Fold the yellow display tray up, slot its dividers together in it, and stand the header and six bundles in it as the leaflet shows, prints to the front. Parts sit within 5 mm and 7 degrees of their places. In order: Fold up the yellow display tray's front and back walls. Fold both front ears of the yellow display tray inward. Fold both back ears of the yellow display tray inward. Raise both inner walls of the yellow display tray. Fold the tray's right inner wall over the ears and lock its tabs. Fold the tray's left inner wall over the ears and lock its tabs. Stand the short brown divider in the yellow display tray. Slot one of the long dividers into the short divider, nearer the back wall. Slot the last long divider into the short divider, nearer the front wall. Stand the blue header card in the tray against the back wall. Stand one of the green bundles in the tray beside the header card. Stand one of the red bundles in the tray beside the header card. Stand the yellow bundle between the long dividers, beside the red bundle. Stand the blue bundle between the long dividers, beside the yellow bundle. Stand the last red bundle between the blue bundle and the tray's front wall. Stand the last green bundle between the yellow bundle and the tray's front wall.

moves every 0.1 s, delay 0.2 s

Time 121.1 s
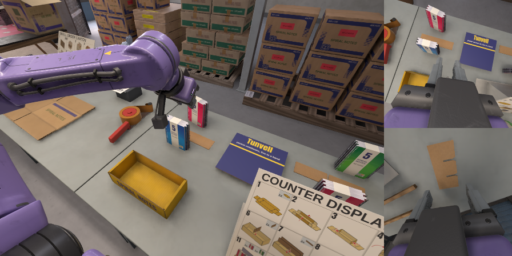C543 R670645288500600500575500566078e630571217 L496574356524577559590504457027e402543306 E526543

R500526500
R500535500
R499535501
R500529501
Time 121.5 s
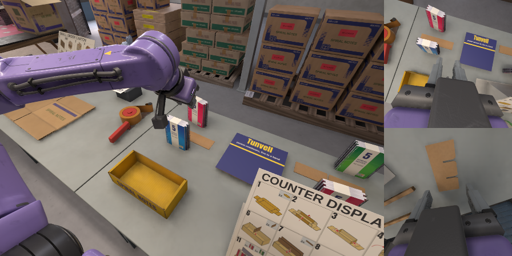C542 R670650288500600500575500566078e630572218 L496574356524577559590504457027e402543306 E526543

R500521500
R500512500
hold
hold
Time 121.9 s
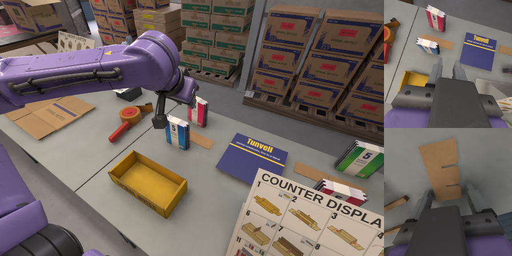C543 R670660288500600500575500566078e629575221 L496574356524577559590504457027e402543306 E526543

hold
hold
R500501500500500500496
hold
R500501500500500500496
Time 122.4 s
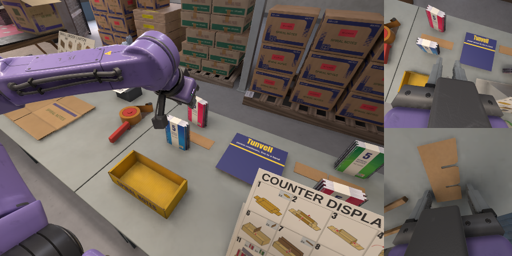C542 R670660289500600500575500566078e629576221 L496574356524577559590504457027e402543306 E526543

hold
R500501500500500500496
hold
R500501500500500500496
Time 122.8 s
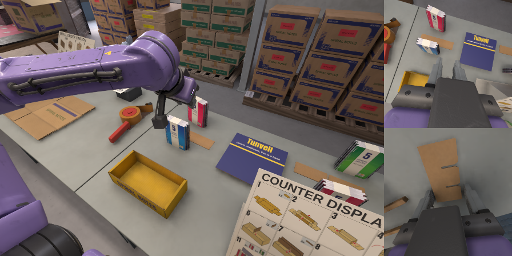C543 R670660289500600500575500566069e629576221 L496574356524577559590504457027e402543306 E526543

hold
R500501500500500500496
hold
R500501499500500500496
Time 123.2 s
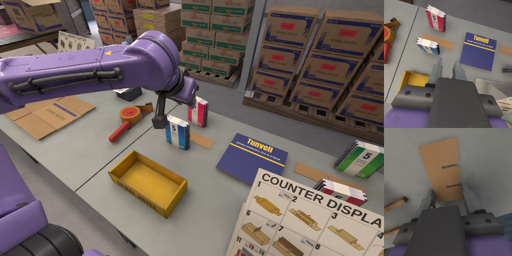C543 R670660289500600500575500566061e629576221 L496574356524577559590504457027e402543306 E526543

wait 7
R500494500
R499482499
R493468499e502490485
R483457497
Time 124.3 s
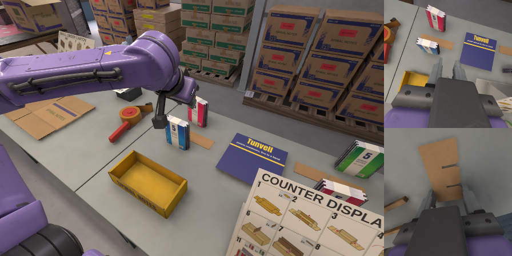C543 R670659288500600500575500566059e629576221 L496574356524577559590504457027e402543306 E526543

R474450496
R468447495
R466446494
R465446494
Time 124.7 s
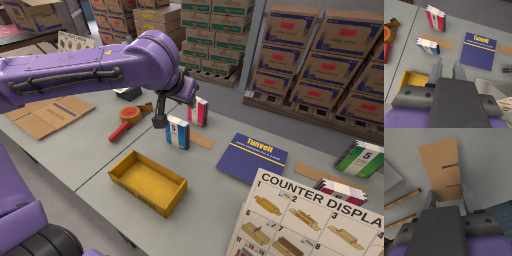C543 R665645288501600500575499566059e630571214 L496573356524577559590504457027e402543306 E526543

R465446494
R465446494
R465446494e498492486
R464446494e497490487
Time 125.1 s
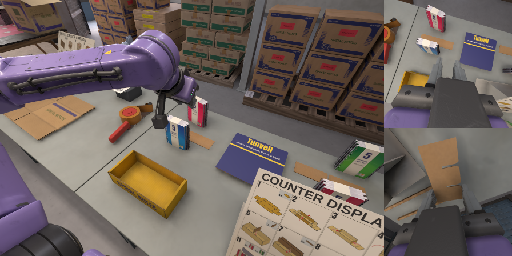C543 R653628286501600501575499566059e630566206 L496573356524577559590504457027e402543306 E526543

R466448495e497490491
R469452495
R476462496
R485477498
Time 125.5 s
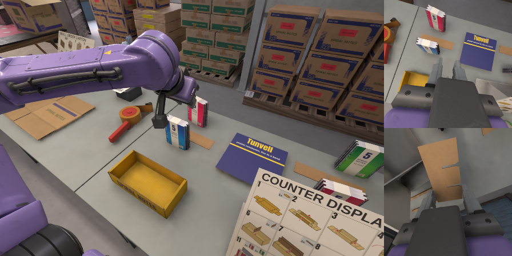C543 R642610284501600501575499566059e629563201 L496573356524577559590504457027e402543306 E526543

R493490499
hold
hold
hold
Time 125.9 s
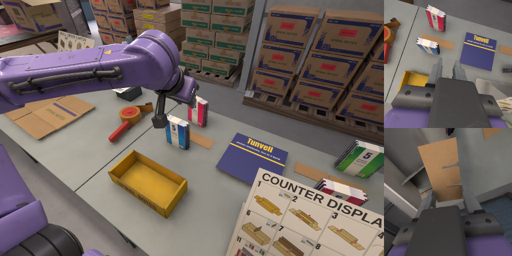C543 R637602283500600500575500566059e628560200 L496573356524577559590504457027e402543306 E526543

B500500501
B500500506
B500500515
B500500527
R499500501 B500500538
